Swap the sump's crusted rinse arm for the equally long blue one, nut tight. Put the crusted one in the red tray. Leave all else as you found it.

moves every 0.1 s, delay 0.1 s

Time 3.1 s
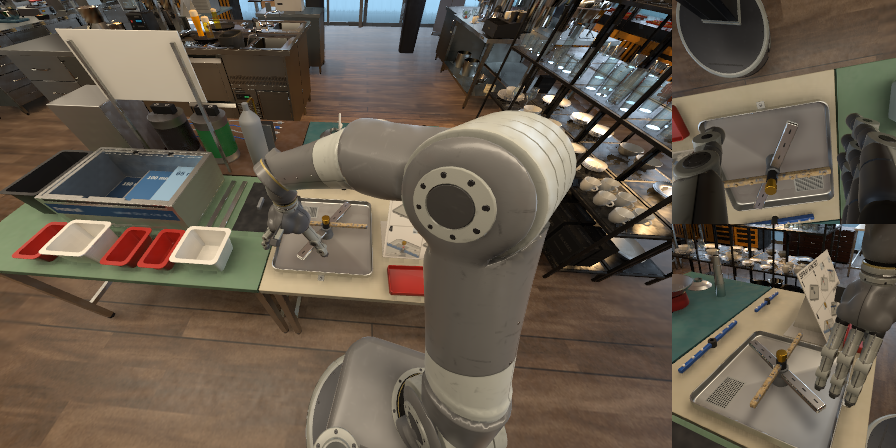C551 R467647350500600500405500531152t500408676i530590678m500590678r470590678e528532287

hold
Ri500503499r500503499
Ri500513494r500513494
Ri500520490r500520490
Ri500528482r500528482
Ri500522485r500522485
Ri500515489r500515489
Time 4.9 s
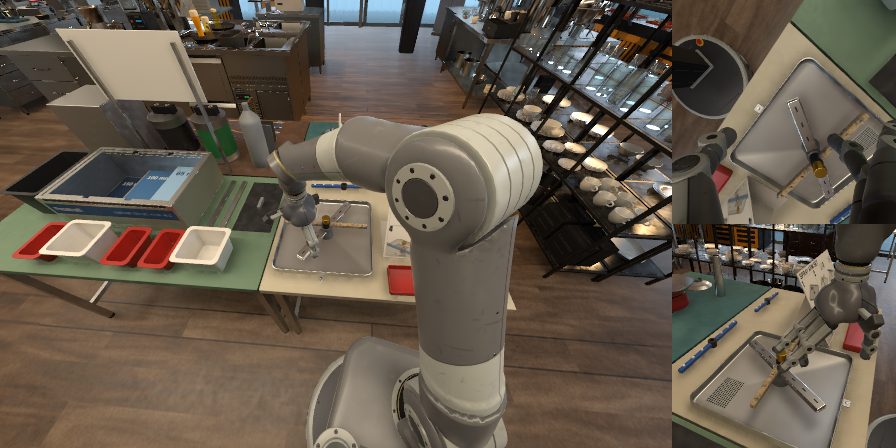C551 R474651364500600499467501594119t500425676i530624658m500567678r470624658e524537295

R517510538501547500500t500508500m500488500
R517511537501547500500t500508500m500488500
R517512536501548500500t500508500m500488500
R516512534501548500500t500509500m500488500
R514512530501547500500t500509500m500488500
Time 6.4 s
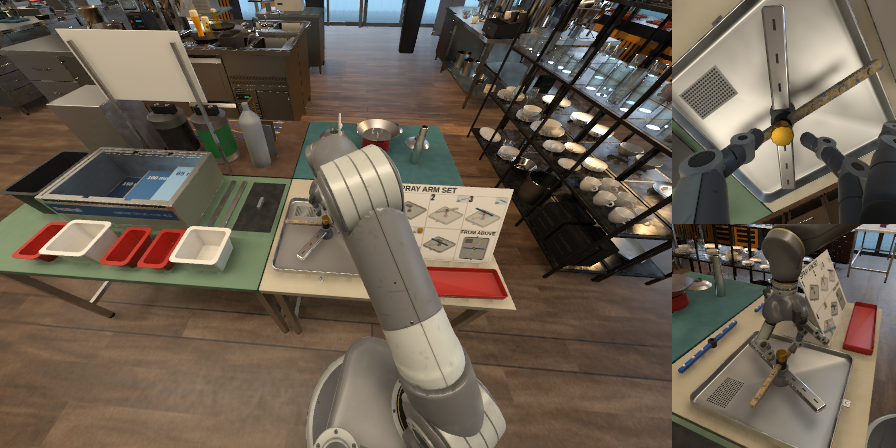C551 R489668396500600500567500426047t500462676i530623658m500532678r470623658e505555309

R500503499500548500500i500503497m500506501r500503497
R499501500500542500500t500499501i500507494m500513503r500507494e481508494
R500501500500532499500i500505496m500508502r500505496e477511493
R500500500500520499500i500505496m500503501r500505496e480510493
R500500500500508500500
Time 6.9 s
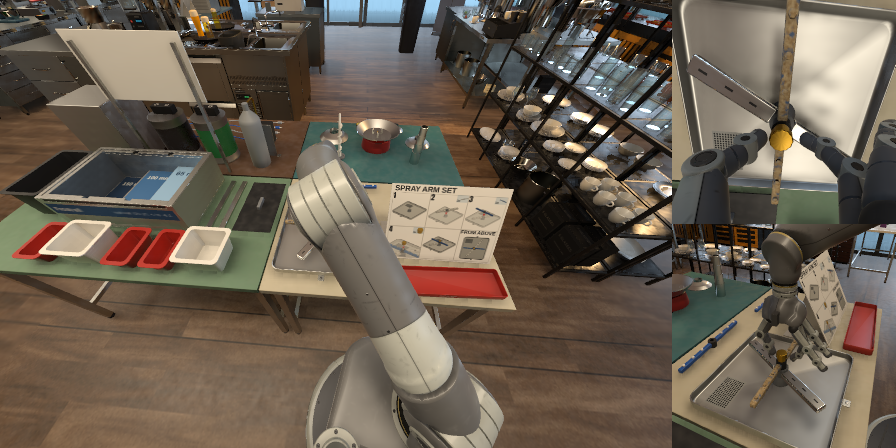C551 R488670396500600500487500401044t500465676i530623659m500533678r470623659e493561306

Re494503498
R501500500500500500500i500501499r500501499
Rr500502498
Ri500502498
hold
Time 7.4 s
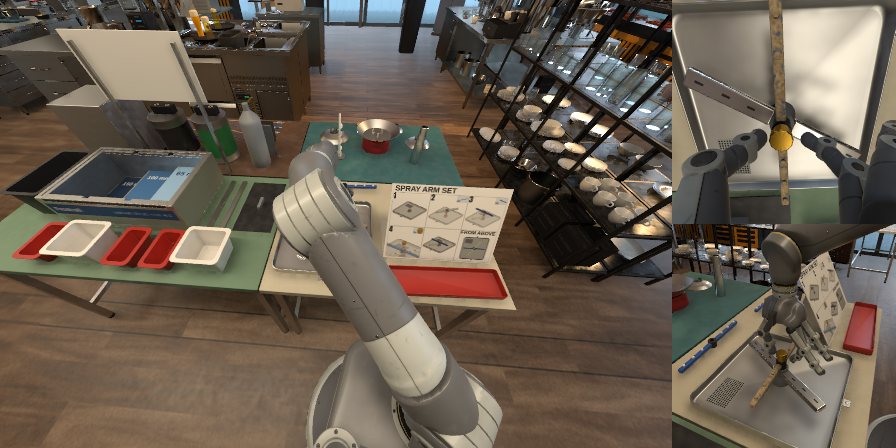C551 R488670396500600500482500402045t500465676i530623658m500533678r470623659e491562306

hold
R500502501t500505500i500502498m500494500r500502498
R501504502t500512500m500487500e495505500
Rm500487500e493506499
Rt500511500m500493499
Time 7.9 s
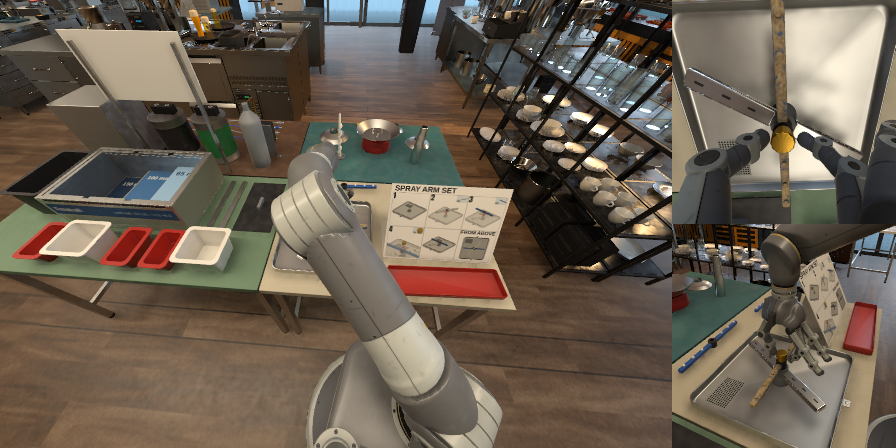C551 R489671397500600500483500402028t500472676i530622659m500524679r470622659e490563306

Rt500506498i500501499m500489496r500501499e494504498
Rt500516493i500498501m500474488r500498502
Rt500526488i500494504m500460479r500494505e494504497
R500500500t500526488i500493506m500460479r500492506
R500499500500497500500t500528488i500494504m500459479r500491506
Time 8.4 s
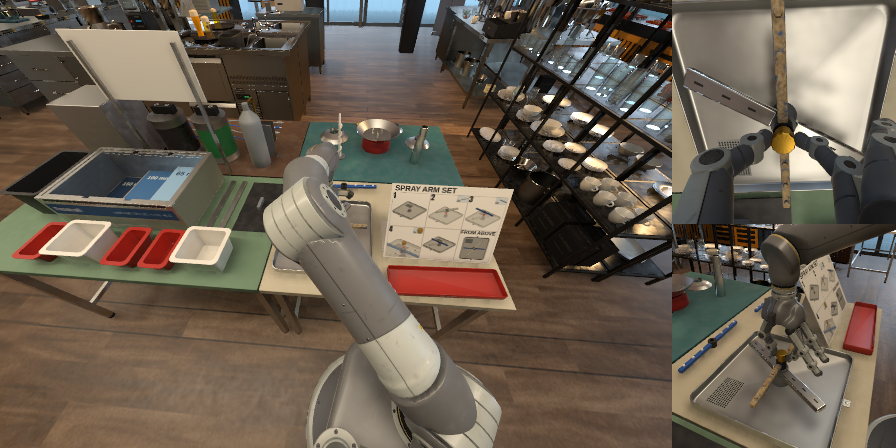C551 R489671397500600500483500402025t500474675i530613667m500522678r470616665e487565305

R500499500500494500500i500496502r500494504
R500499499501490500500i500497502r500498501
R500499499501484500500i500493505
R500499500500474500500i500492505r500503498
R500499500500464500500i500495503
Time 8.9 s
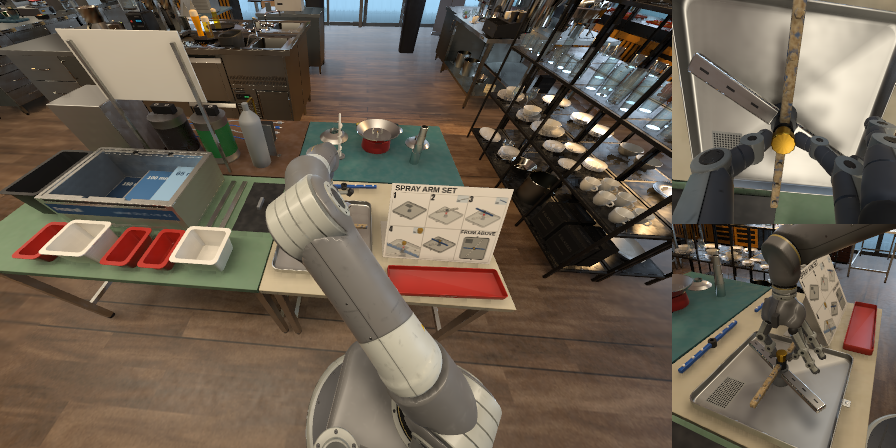C551 R489671397500600500510500400025t500474675i530606672m500522678r470604673e490563306

R500499500500456500500i500501499
R500499500500451500500i500499500
R500499499500450500500
R500499499500450501500
R500499500500450501500i500496502
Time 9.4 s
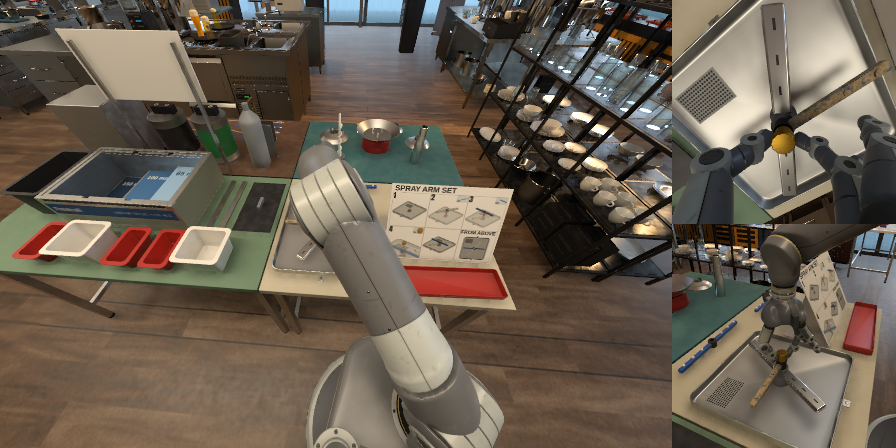C551 R489671397500600500585500448024t500474675i530602673m500522678r470605672e499558309

R500499500500450500500
R500499499500450500500i500496502
R500499499500450501500
R500499500500450501500
R500499500500450500500i500498501
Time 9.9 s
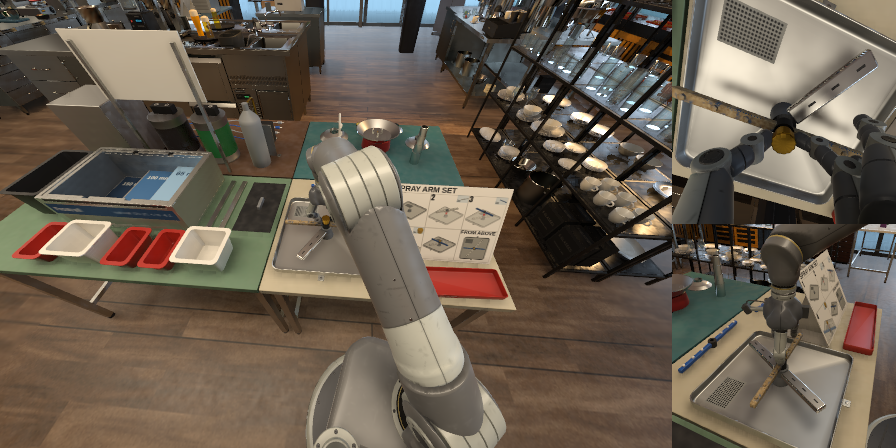C551 R489671397500600500591500542024t500475675i530598675m500522678r470605672e508555312

R500499500500450500500
R500499500500451500500
R500499500500451501500
R500499500499450501500
R500499500499450500500
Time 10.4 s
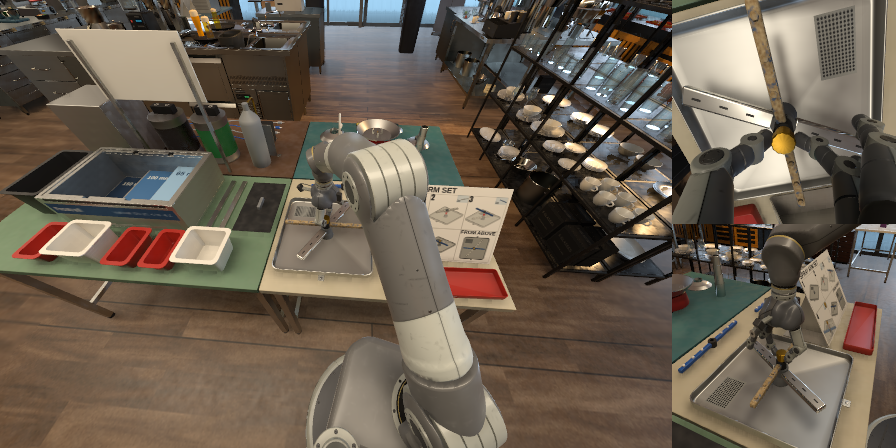C551 R488671397500600500516500599024t500475675i530597676m500522678r470605672e517554315

R500499500500451500500
R500498500500451500500
R500498500500450500500e510500504
R500499500500450500500
R500499500500450500500
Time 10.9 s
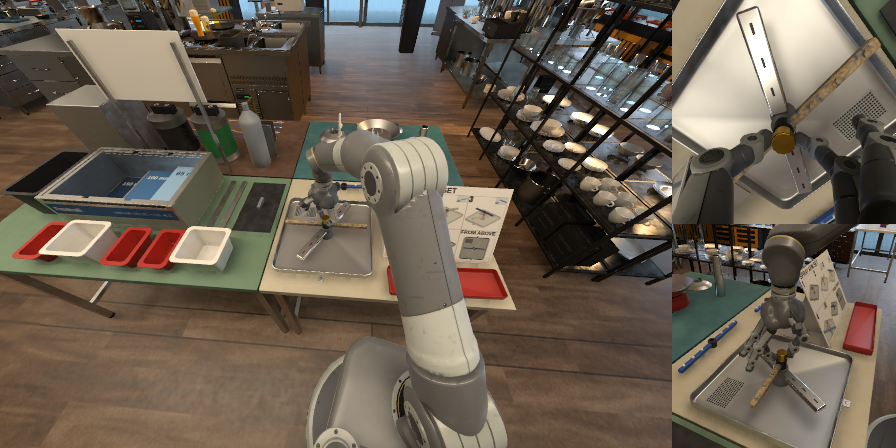C551 R488671397500600501427500568024t500474675i530597676m500522678r470605672e524554317

R500498500499450500500
R500498500499450500500
R500499500500450500500
R500498500500451500500
R500498500500451500500
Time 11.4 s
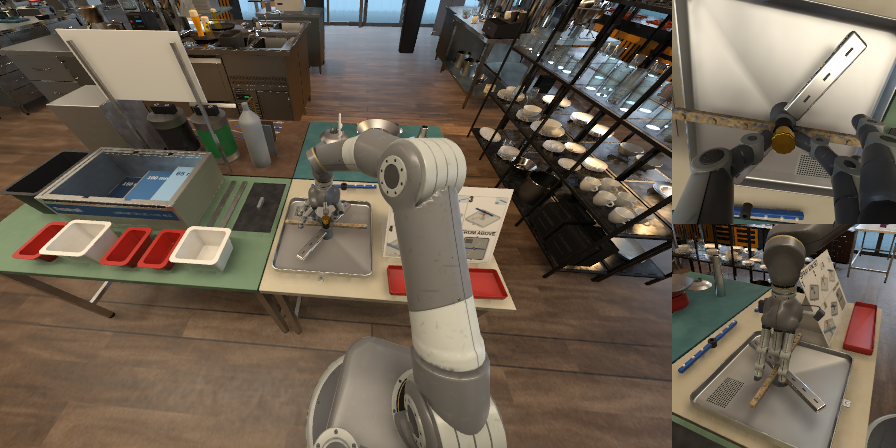C551 R488671397500600500403500477024t500474675i530597676m500522678r470605672e531556320

R500498500500450500500
R500498500500450500500
R500498500500450500500
R500498500500450500500
R500498500501452500500
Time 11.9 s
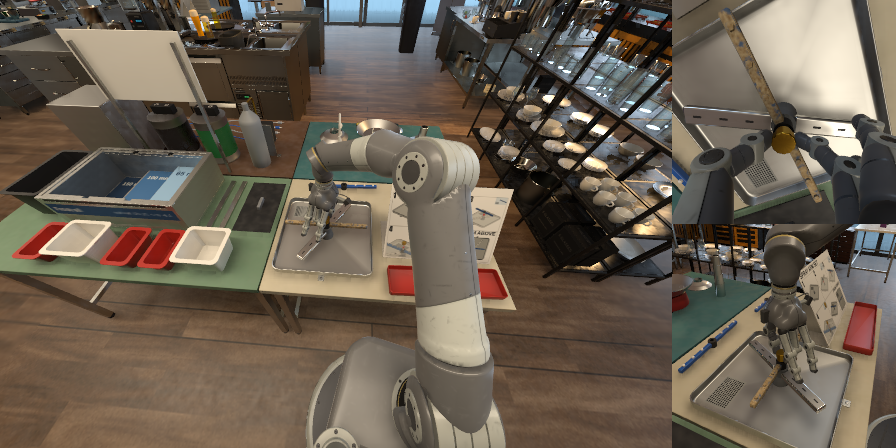C551 R489671397500600499464499407024t500475675i530597676m500522678r470605672e538558323

R500498500501460500500
R500498500500470500500
R500498500500484500500
hold
hold
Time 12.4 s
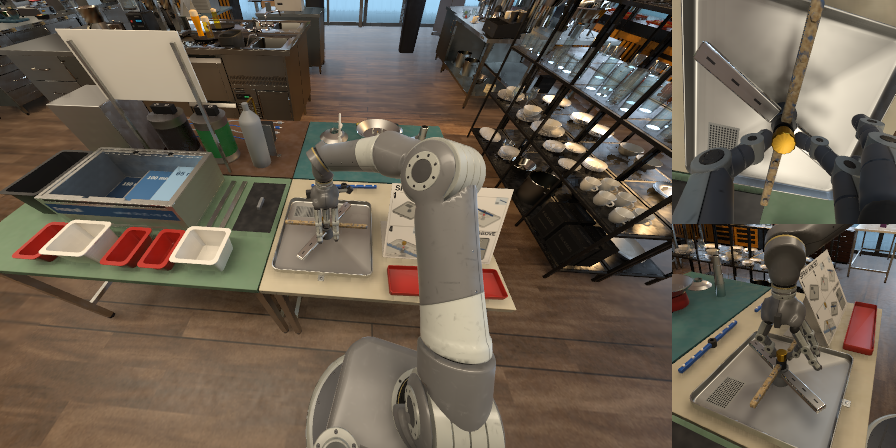C551 R489671397500600500510500401024t500475675i530597676m500522678r470605672e541559324

Rt500521492i500499500m500468486r500502498
R499498500500502500500t500507498m500488497r500501499
R499498500500508500500t500499500i500501500m500501500r500501500
R499499500500516500500t500498500i500501500m500502500
R499499499501530500500t500497499m500503499
R500500499500545500500t500496499m500503499
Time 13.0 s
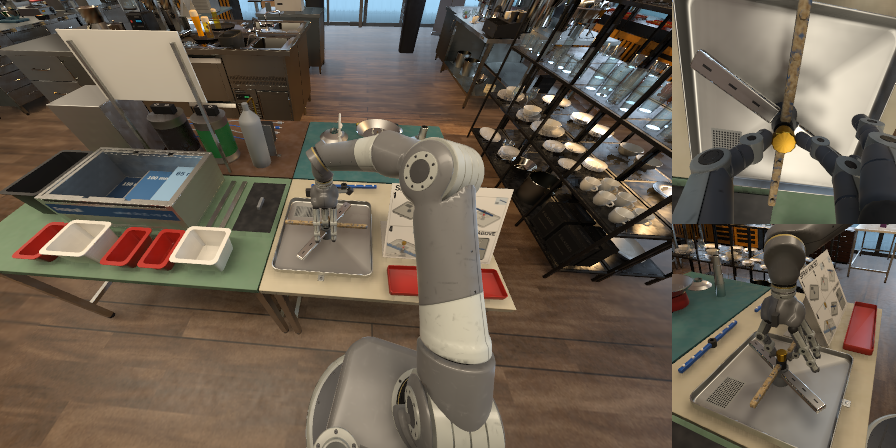C551 R488670397500600500491500400030t500472676i530597676m500525678r470604673e539558324

R501500500500551500500t500495500i500513492m500504500r500510493
R500500500500551500500t500495500i500520487r500513491
R500500499500551500500t500498501i500520487r500516488
R501500500500551500500i500515489r500511491
R501500501500551500500i500510492r500506494
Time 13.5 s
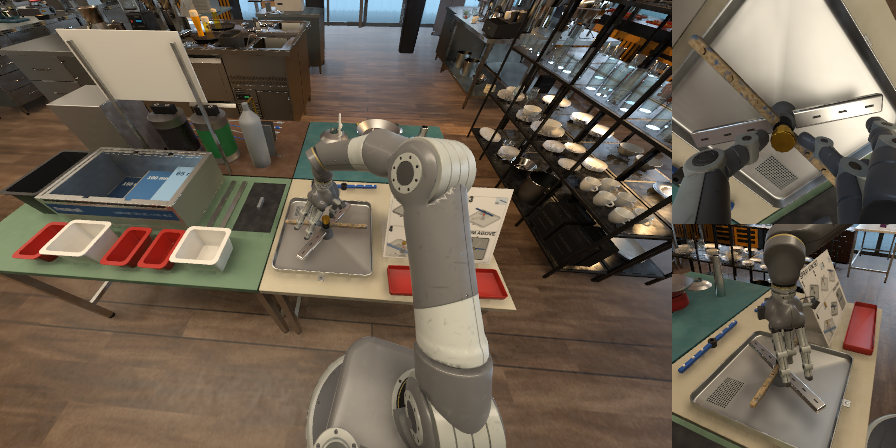C551 R488670397500600500417500444038t500467675i530613666m500529678r470617664e534556321

R500500500500550500500i500507494r500505496
R500500500500551500500r500503497
R500500500500551500500
R500500500500550500500r500505496
R500500500500550500500r500503497
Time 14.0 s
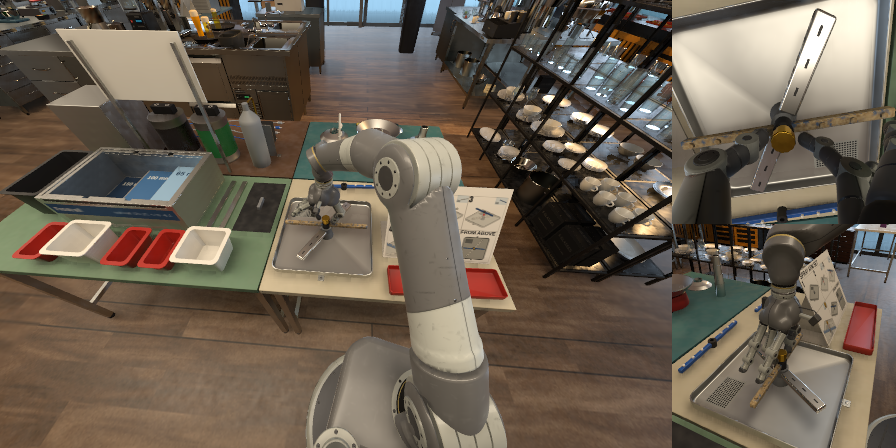C551 R488671397500600500408500540038t500468676i530624657m500529678r470619662e527555319

R500499500500551500500
R501499500500551500500r500505496
R501500500500551500500r500505496
R500500499500550500500
R500500500500550500500r500505496
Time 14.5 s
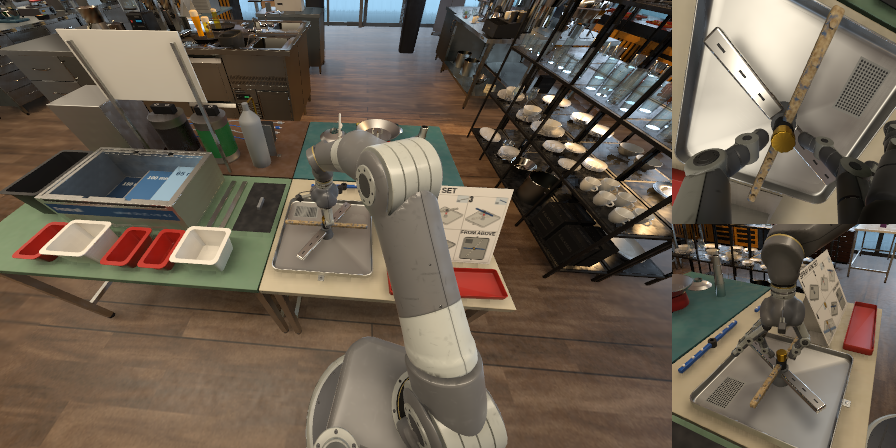C551 R489671397500600500494500600038t500468676i530624657m500529678r470621660e518554315

R501499500500551500500
R501500500500551500500
R500500499500551500500r500502498
R500500499500551500500
R500500499500551500500
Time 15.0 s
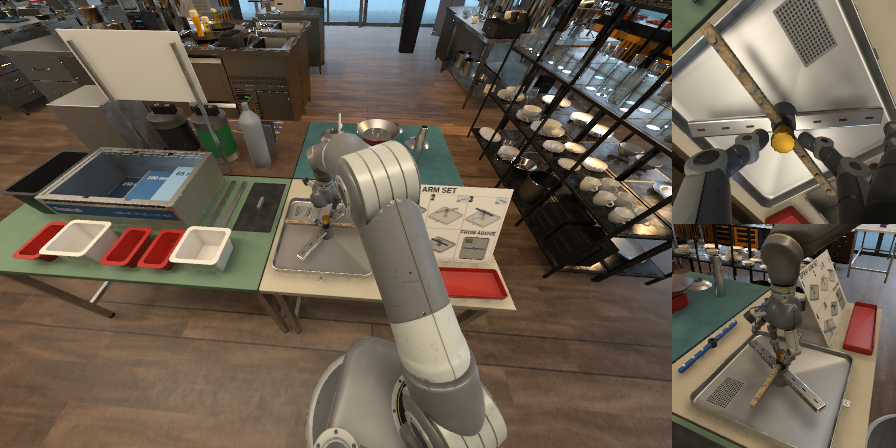C551 R489670397500600500581501559038t500468676i530624657m500529678r470623659e510555312

R500500499500550499500
R500500500500550499500
R500500500501551500500
R501500500501551500500
R500500499500551500500
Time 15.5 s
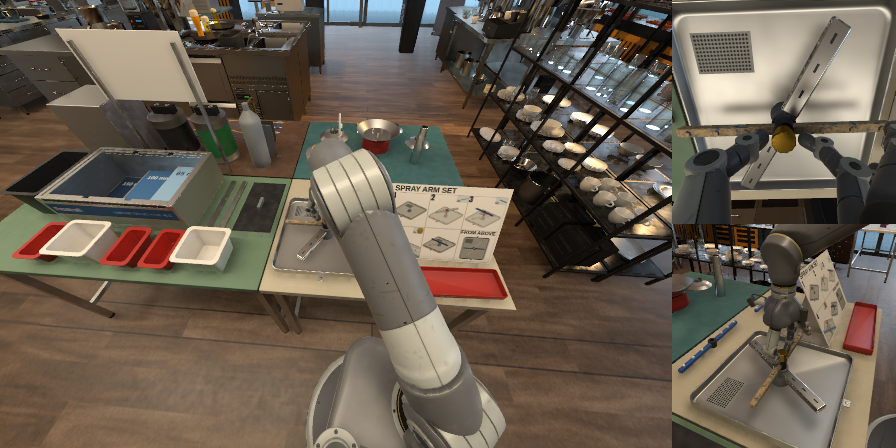C551 R489670397500600500593500464038t500468676i530624657m500529678r470623659e501557309

R499501499500551500500r500503497
R500500500500550500500
R500500500500549500500
R500500500500541499500
R500500500500530499500
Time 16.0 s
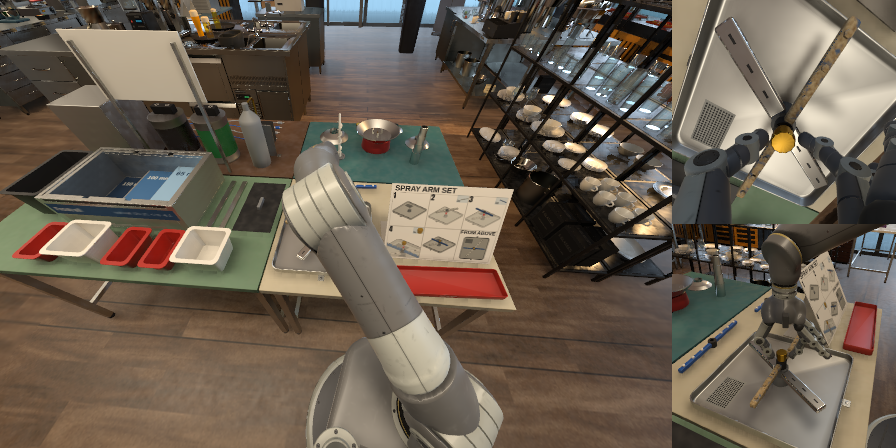C551 R488670397500600500523500403038t500468676i530624657m500529678r470622659e492562306

R500500500500515500500
R501500500500504500500
hold
hold
R500500499500499500500t500504500m500496500r500502498
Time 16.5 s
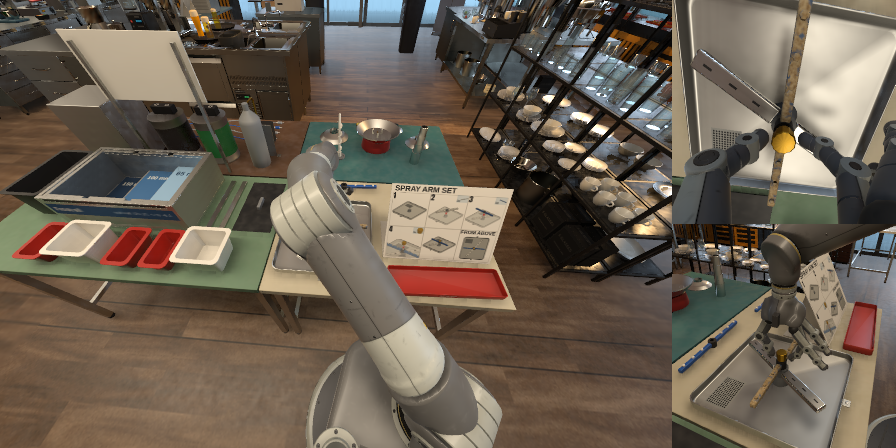C551 R489670397500600500502500400038t500468676i530624657m500529678r470622659e490563306

Rt500505500m500495500
R500500500500498500500t500505500m500495500
Rt500505500m500495500
R500500500500497500500t500501500m500498500
R500500499500495500500t500505498i500497503m500491497r500501499
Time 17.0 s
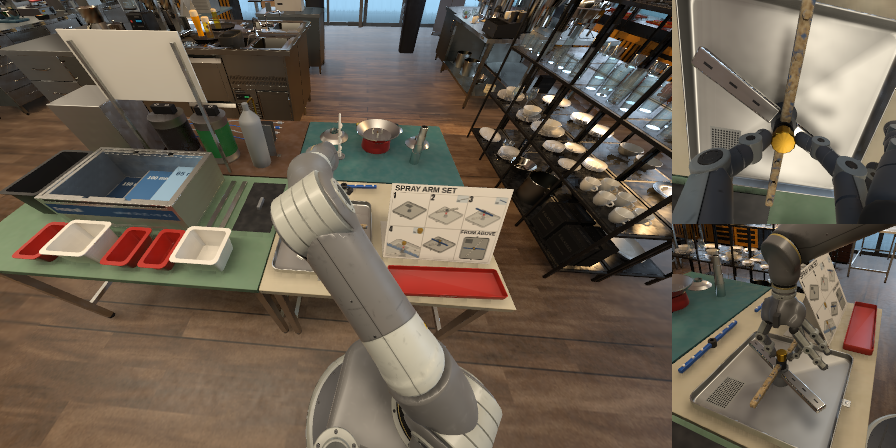C551 R489670397500600500506500400029t500472676i530624657m500524678r470621660e491562306

R500500499500487500500t500510496i500494505m500484494r500497502
R500500500500477500500t500514495i500493506m500481492r500494505
R500499500500464501500i500492506m500482493r500493506
R500499500500454500500t500514496i500492506m500481493r500494504
R500499500500451500500i500492506r500495503
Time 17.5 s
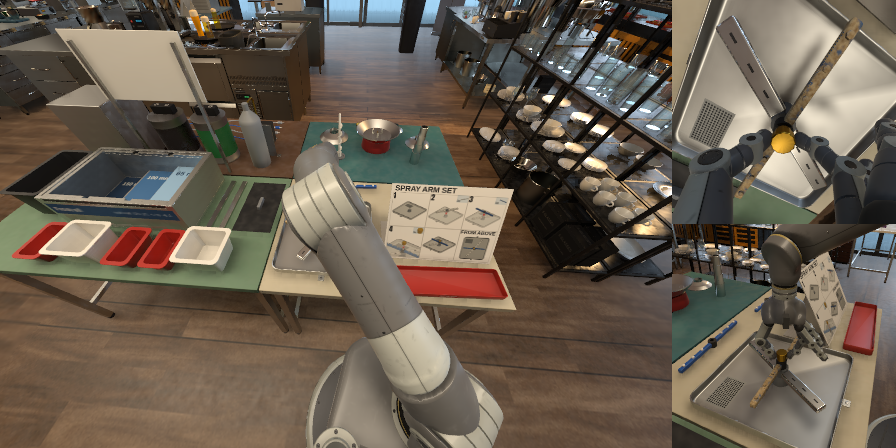C551 R489671397500600500557500418026t500473675i530615665m500522677r470612667e496559307

R500499500500450500500i500492505r500496503
R500499500500450500500t500513496i500492505r500493504
R500499500500450500500i500492505
R500499500499450500500i500492505r500497502
R500499500499450500500i500492505r500496502
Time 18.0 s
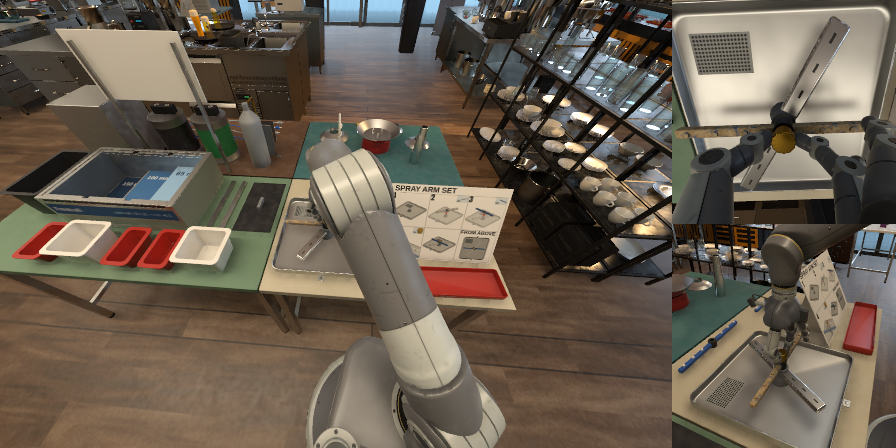C551 R489671397501600500600499502026t500474675i530603672m500523678r470604672e505556311

R500499500500450501500
R500499500500450501500i500496502r500498501
R500499500500450500500r500498501
R500499500500450500500
R500499500500451501500
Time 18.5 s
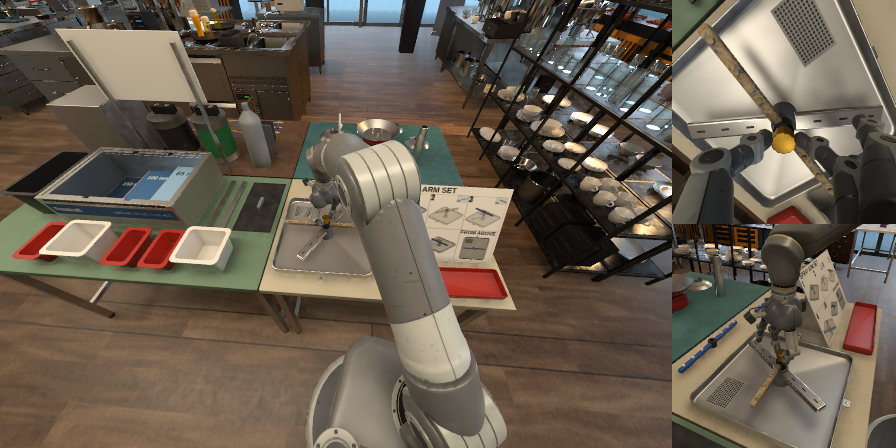C551 R489671397500600500553499585026t500474675i530597676m500523678r470601674e514554314

R500499500500450501500i500499500r500498501
R499499500500450500500
R499499500500450500500
R499499500499450500500i500498500r500499500
R499499499500450500500
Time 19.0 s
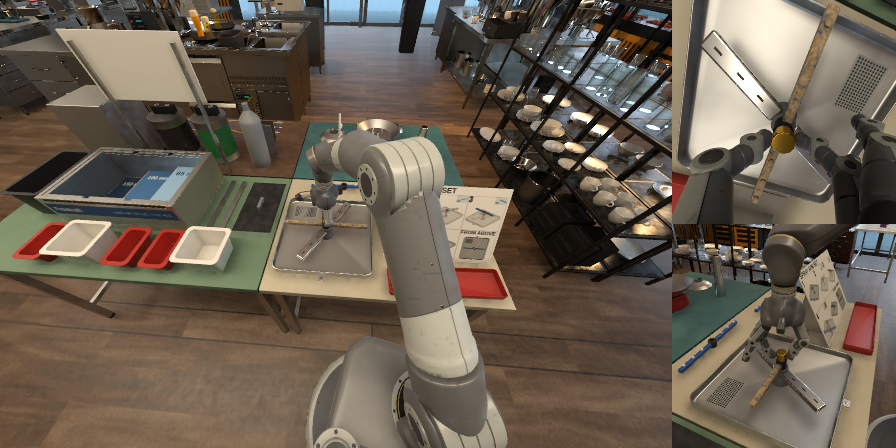C551 R488671397500600500459500591026t500474676i530595676m500523678r470599675e522554317

R499499499500451500500r500498500
R500499499500450500500r500497501
R500499499500450500500
R500499499500450500500
R500499499500450500500
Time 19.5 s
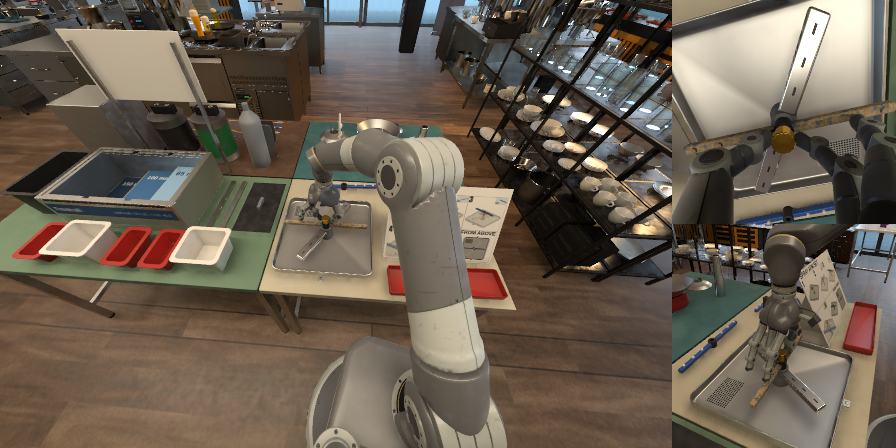C551 R488670397500600500401500517026t500474676i530594676m500523678r470596676e530555319

R500499499500450500500
R500499499500450500500
R500499499500450500500
R500499499500450499500
R500499499500450499500
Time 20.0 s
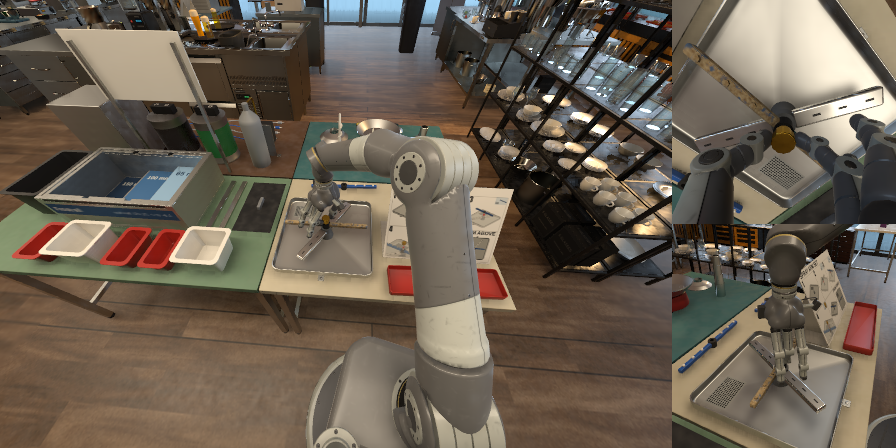C551 R488670397500600500432500427026t500474676i530594676m500523678r470596676e537557322

R500499500500451500500
R500499500500452500500
R500499500500459500500
R500499500500470500500
R500499500500484500500
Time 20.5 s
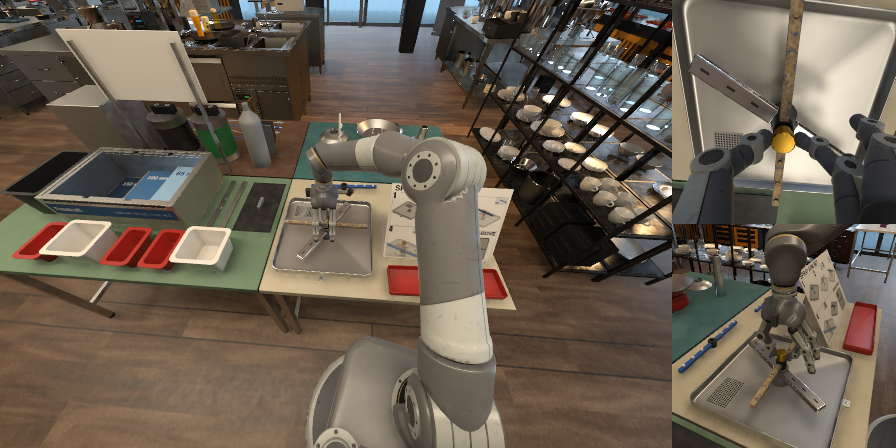C551 R489670397500600500507500400026t500474676i530594676m500523678r470596676e542559325

hold
hold
Rt500510497m500485495r500499500
R500499500500502500500t500503499m500495499
R500499500500508500500t500499500m500501500r500501500
R500499500500516500500t500498500m500502500r500501500
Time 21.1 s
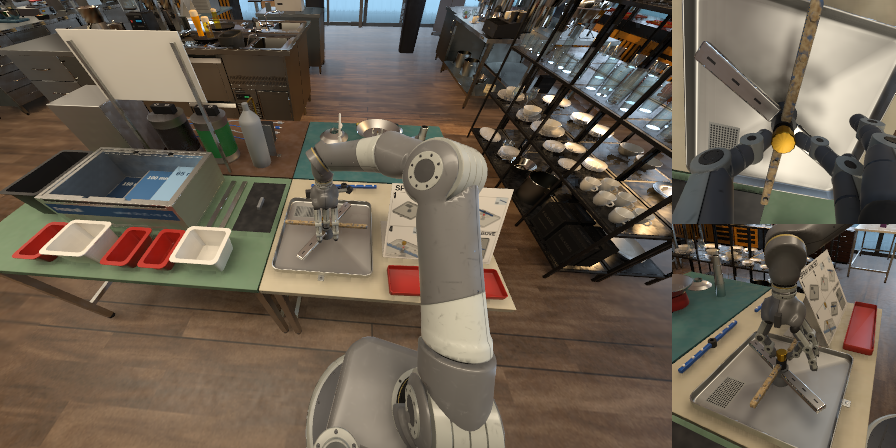C551 R489670397500600500508500400027t500473676i530594676m500523678r470594676e542559325

R500499500500531500500t500497500m500503500
R500500500500545500500t500496500m500503500
R500500499500550500500i500504498m500504500r500503498
R500500500500551500500i500513494r500513493
R500500500500551500500i500520489r500517490
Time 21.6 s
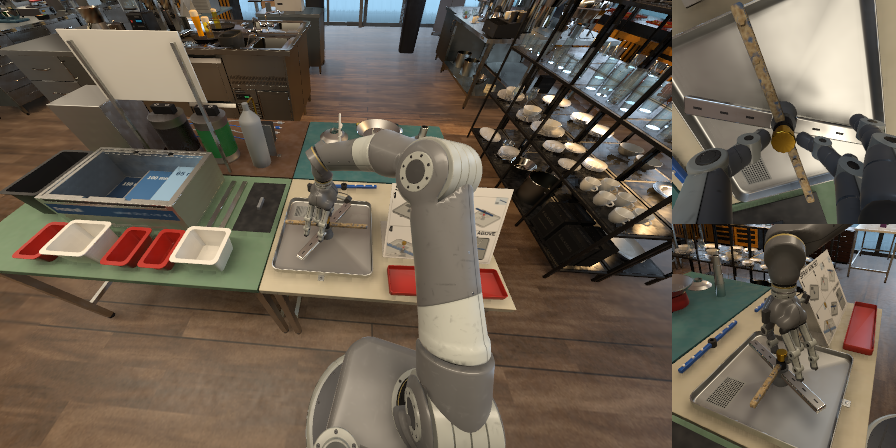C551 R488670397500600500446500416035t500469676i530594676m500527678r470596676e538558323

R500500500500551500500i500517490r500516490
R500500500500551500500i500517488r500515489
R500499500500551500500i500513491r500512492
R500499500500551500500i500508494
R500500500500551500500i500505496r500506496
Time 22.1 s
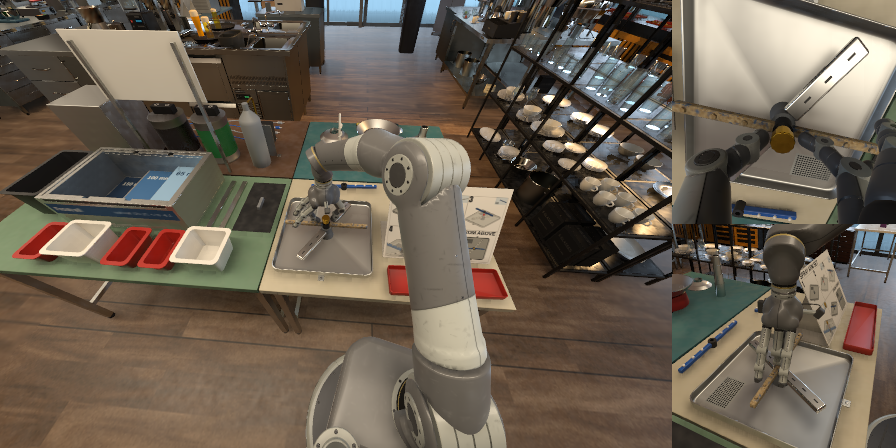C551 R488670397500600500401500510038t500468676i530622659m500529678r470621660e530555320

R501500500500551500500
R501500500500551500500
R501500500500551500500r500501499
R500500500500550500500r500502498
R500500500500550500500
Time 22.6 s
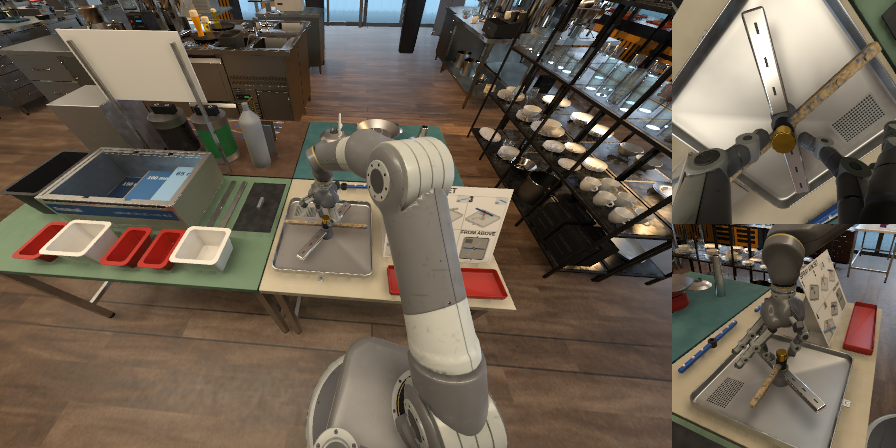C551 R489670397500600500456500590038t500468676i530624657m500529678r470623659e522554317

R500499500500551500500
R500499500500551500500
R501500499500551500500r500503497
R501500499500551500500
R500500500500550500500
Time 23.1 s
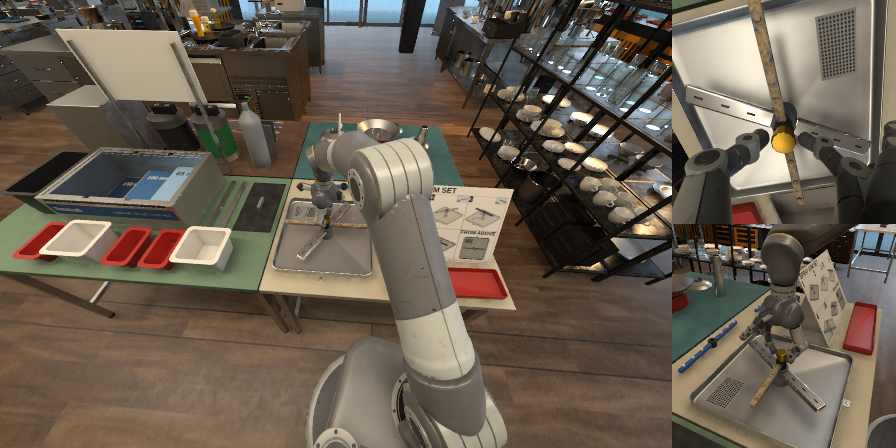C551 R489670397500600500552500586038t500468676i530624657m500529678r470623659e515554314

R500500500500550500500
R500500499500551499500
R501500499500551499500e480504492
R500500500500551500500
R500500500500551500500
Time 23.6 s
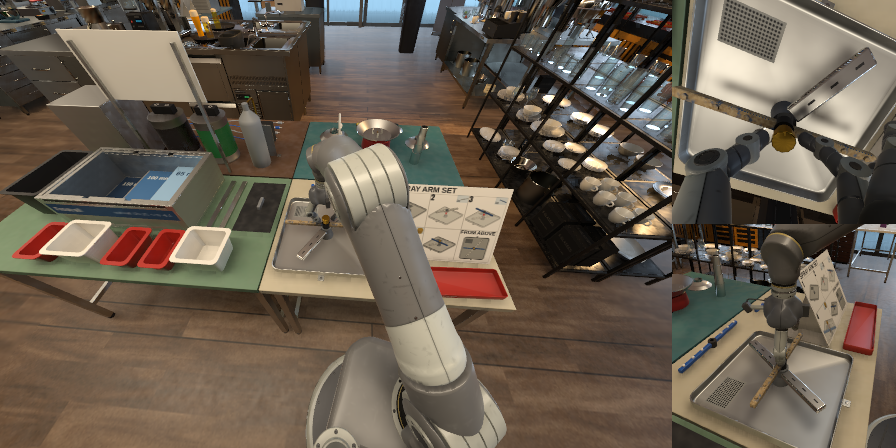C551 R489670397500600500600500503038t500468676i530624657m500529678r470622659e505556311

R500500500500551499500
R500500499500551499500
R499501499501551500500
R500500500501550500500
R500500500500549500500
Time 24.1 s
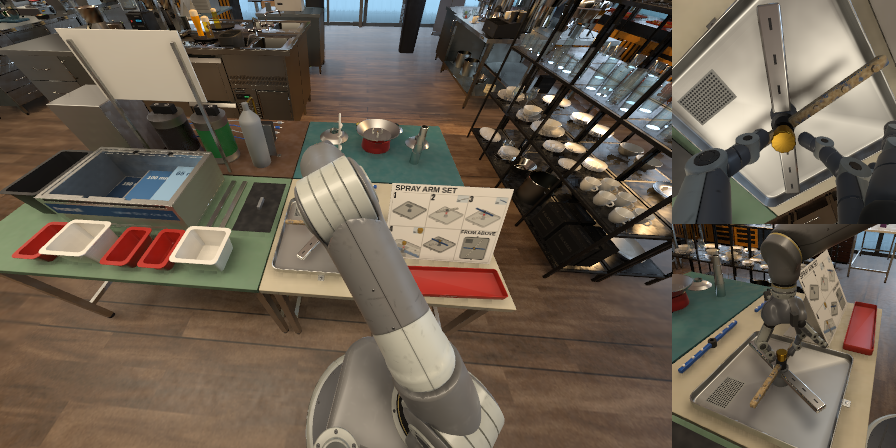C551 R488670397500600500556500417038t500468676i530624657m500529678r470622659e496559307

R500500500500541500500
R500500500500529499500
R501500499500516499500
hold
hold
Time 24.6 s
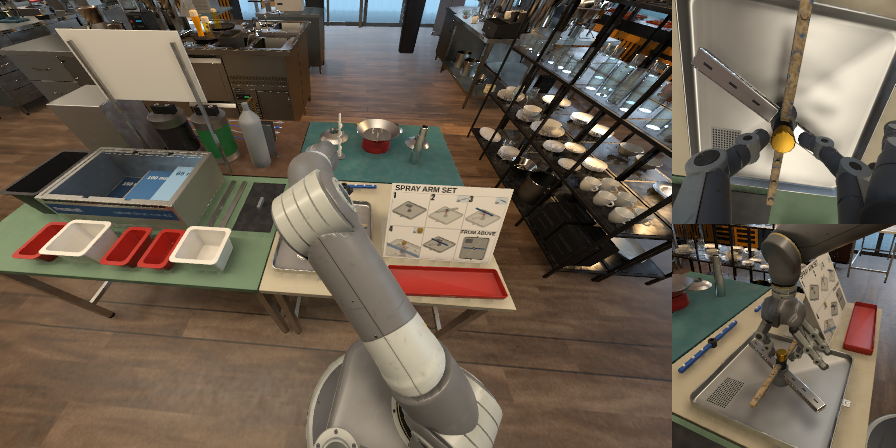C551 R489670397500600500501500400038t500468676i530624657m500529678r470622659e491562305

hold
R500500500t500505500m500495500r500502498
R500500500500499501500
R500500500500498501500t500505500m500495500
R501500500500498500500t500502500m500495500r500503497
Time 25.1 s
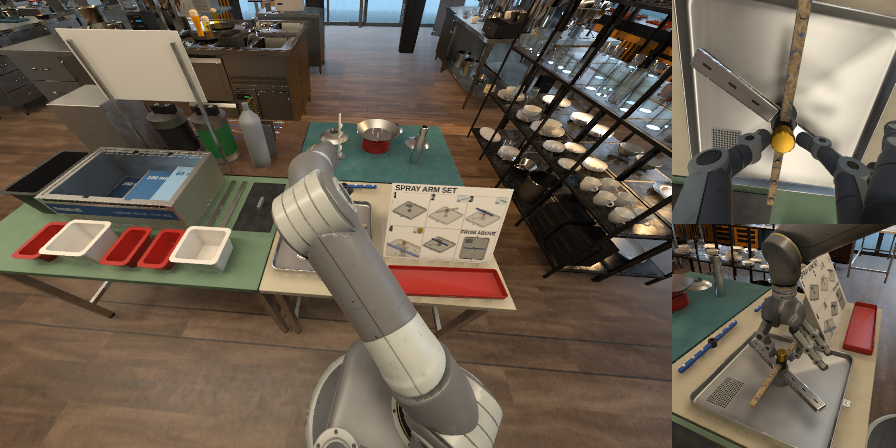C551 R488670397500600500503500400030t500472676i530624657m500525678r470621660e491562306

R500500500500498500500t500503499i500499501m500496499r500503498
R500500500500495500500t500508497i500494505m500489496r500499500
R500500500500486500500t500513496i500493506m500482493r500495504
R500500500500477500500t500513496i500493506m500481493r500492506
R501499500500465500500t500514496i500492506m500481493r500492506
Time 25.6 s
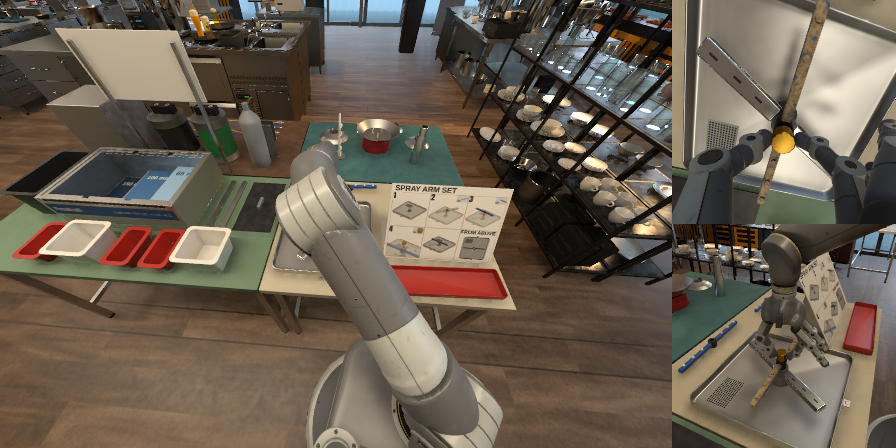C551 R489670397500600500525500403026t500474675i530618662m500523678r470618663e493561306

R501499500500454500500i500492506m500480493r500492506
R501499500500450500500i500492506r500492505
R500499500500450500500i500492505r500492505
R500499500500450500500i500492505r500492505
R500499500500450500500r500492505
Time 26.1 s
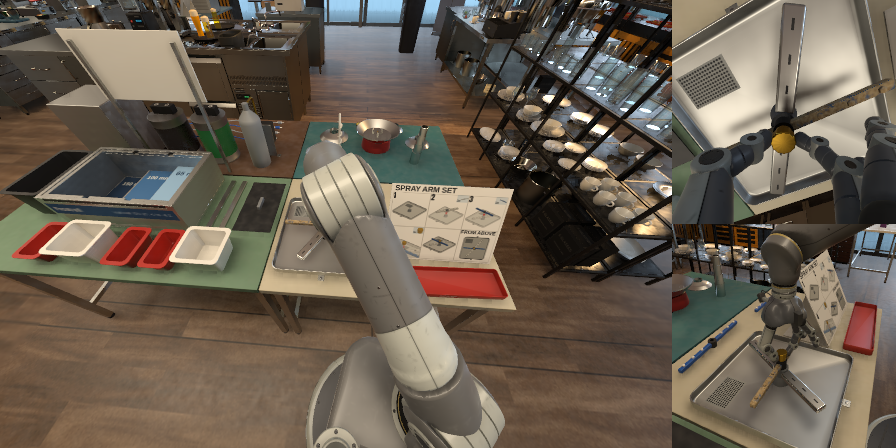C551 R489670397500600500593500464026t500474676i530606671m500523678r470606671e503557309

R500499500500450500500i500494503r500492505
R500499500500450501500
R500499500500450501500i500495502
R500499500500451500500i500495502r500499500
R500499500500450500500
